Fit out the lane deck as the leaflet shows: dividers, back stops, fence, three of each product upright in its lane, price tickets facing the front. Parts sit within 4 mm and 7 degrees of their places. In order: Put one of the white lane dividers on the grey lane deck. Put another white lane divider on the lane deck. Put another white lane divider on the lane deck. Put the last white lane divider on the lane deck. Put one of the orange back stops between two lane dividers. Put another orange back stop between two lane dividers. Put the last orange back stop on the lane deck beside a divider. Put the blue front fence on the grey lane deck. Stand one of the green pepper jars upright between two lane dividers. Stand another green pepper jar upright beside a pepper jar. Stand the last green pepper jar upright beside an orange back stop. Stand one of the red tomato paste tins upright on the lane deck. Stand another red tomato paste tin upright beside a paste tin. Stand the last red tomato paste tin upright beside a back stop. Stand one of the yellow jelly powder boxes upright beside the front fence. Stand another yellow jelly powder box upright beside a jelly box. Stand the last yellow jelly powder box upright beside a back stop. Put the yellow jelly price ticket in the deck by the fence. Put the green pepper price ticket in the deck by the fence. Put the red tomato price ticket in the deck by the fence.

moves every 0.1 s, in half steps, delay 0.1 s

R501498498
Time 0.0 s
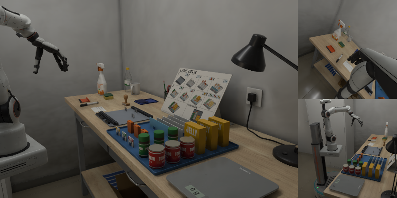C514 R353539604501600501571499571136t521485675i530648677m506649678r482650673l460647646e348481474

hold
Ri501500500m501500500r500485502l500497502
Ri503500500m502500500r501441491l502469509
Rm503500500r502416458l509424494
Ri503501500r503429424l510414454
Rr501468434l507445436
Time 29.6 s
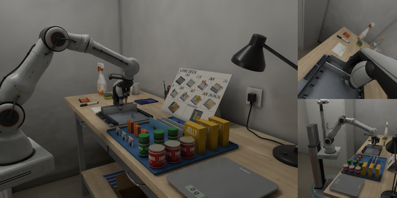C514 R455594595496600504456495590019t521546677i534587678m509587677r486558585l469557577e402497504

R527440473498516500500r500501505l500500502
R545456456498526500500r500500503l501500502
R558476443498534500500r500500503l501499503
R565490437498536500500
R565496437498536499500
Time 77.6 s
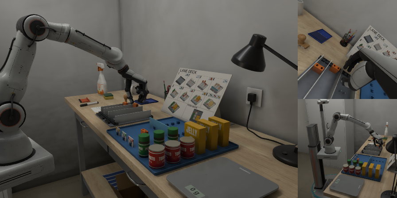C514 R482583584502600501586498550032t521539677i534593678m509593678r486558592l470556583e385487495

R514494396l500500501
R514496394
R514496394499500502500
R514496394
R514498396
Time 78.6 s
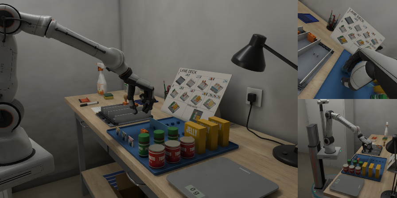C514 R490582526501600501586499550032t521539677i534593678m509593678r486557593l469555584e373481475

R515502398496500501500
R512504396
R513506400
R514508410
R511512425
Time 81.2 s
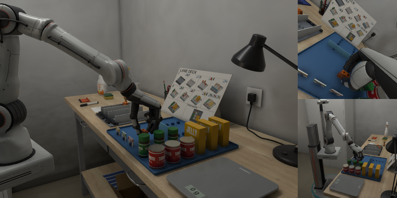C514 R496593488500600499586500550032t521539677i534593678m509593678r486557593l469555584e378481470

hold
R498498500500500500500
hold
R500498498t500504500i500497500m500497500
Rt500506500i500495500m500495500
Ri500495500m500495500
R498498500t500505500i500494500m500494500
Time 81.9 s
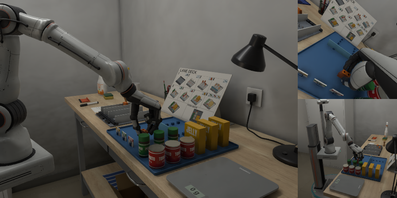C514 R496594487500600499587500550026t521543677i534590678m509590678r486557593l469555584e378481470

Rt500505500i500494500m500494500
Rt500505500i500494500m500494500
Rt500505500i500494500m500494500
Rt500502499i500499499m500499499
Rt501507498i499497499m500497498r500500499l501500499
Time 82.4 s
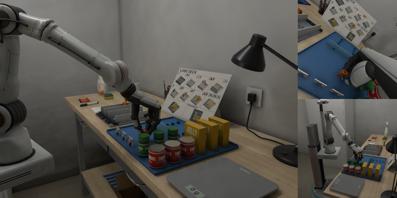C514 R496593488500600499587500550013t521548677i534583679m509583679r486557593l469555584e378481470

Rt501513496i499495498m500495497r500500496l501501496
R500496500t501516495i498493498m500493497
R500478500r500500496l501501496
R499458504i498492497m499492496r500500496l501501497
R493442524i499491497m499492497r500501496l501501497
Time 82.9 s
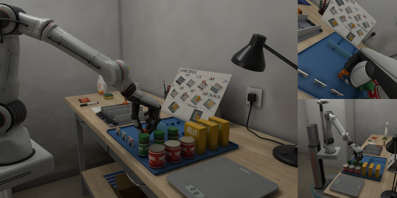C514 R496592488500600499587500550011t521550676i533583678m509582678r486557589l470556580e377481470

R487440548r500501496l500501497
R483446574r500501496l500501497
R479462593
R475478604r500501496l500501497
R476484606
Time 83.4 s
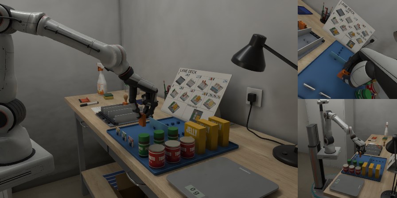C514 R492578503500600499587500550011t521550676i534582678m509582678r486558583l469558575e369480471

R475490604502500500500
R476494606r499502498l500501498
R477498604
R475500604504500499500
R474500605
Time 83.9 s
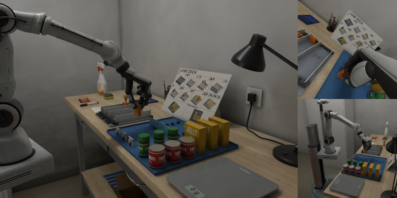C514 R486576532501600499587500549011t521550676i534582678m509582678r486560580l469560572e369480474

R475498603
R477500604
R479506602501498498500
R478518589
R481530568504500499500
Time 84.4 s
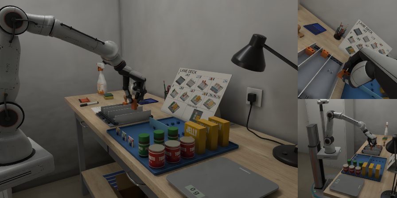C514 R480576562502600499587499550011t521550676i534582678m509582678r485560579l469560572e375481481

R489536542
R495534515
R498522500
hold
hold
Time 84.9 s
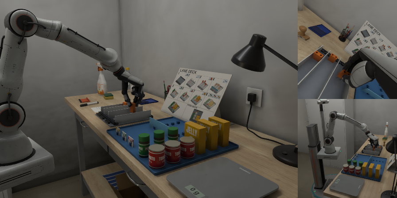C514 R477585573502600500587498550011t521550676i534582678m509582678r485560579l469560572e379483487

hold
hold
R500498498
hold
R501498496
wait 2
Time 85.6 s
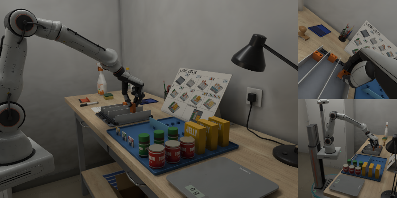C514 R478585572502600501587498550011t521550676i534582678m509582678r485560579l469560572e379483487

hold
R498500499
R497502497500500498500
R497504497
R497506497
R498508499
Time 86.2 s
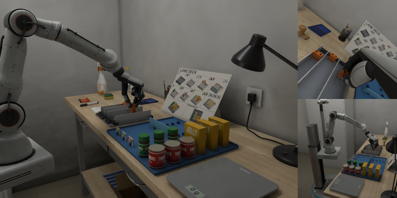C514 R477586572503600501587497550011t521550676i534582678m509582678r485560579l469560572e378483486

R500510498
R500508498
R500508498
R500508498
R500508498
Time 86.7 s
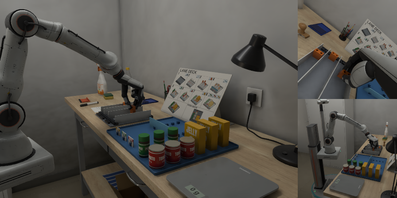C514 R477589572503600501587497550011t521550676i534582678m509582678r485560579l469560572e379483487

R500508498
R498508499
R498508499
R498508499
R500508498
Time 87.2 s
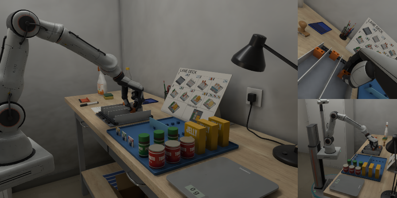C514 R477591572503600501587497550011t521550676i534582678m509582678r485560579l469560572e380484488

R500508498
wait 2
Rt502511497i499494498m500494497r500501500
Rt501504499i500498499m500498499
R499500496t500499500i500501500m500501500r500499500
Rt500499500i500501500m500501500r500499500
R498498499t500498500i500502500m500502500
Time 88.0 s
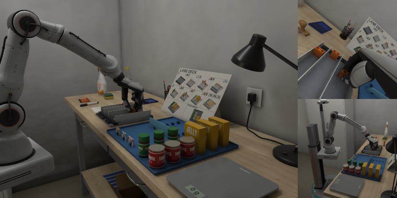C514 R477592572503600501587497550013t521549677i534583678m509583678r486560579l469560572e380484488

Rt500498500i500502500m500502500
R500494498t500494500i500507500m500507500r500500502l500499502
R500490498t500493500i500508500m500508500r500499503l501496504
R501476498t500495500r500498508l500498506
R504464491r500499506l502497505
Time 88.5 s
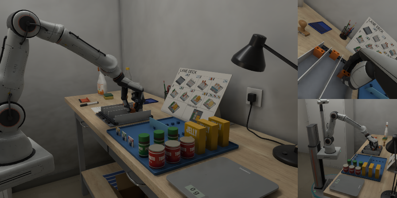C514 R477592572503600501587497550026t521543677i534589678m509590678r486559581l468558574e380484488

R519460467r500499504l501499507
R538466442i499500500r500500503l501499506
R550476424r500500503l500500505
R554486415499500502500r500500503
R555492413r500500503
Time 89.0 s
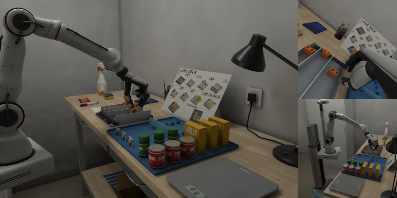C514 R485583561503600501587497550031t521541677i534592678m509593678r486558589l469555583e379483483

R557496410r500500503l501500501
R557498412r500500503
R557500412498500500500
R555504413
R554506415498500500500
